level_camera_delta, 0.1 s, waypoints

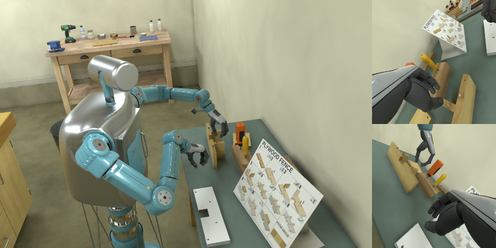R -10 894 1259, 9 100 3, 89 -9 46, 18, tips 15 30 124, 24 63 126, 6 63 125. L 106 897 1523, -1 100 -3, -85 1 53, 19, tips 15 -30 124, 24 -63 125, 6 -63 125. Base. Camera 1055, -4 47 88, 100 8 0

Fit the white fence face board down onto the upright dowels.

R500501500500500501552t500469501i499534501m499526503 L500500500501500500499t500499500i500500500m500500500 B499500500
